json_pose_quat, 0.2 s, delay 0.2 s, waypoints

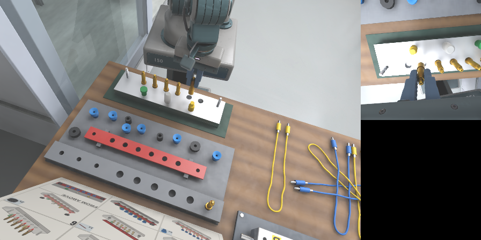R 386 81 114, 0 0 -100, -14 -99 0, 11. Camera 812 80 588, -53 -2 -85, -18 98 9
{"arm": {"position": [0.386, 0.081, 0.114], "rotation": [0.000, -0.998, 0.068, -0.002], "gripper": 0.011}}

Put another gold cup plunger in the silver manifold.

{"arm": {"position": [0.373, 0.079, 0.084], "rotation": [0.002, -0.998, 0.070, -0.002], "gripper": 0.000}}
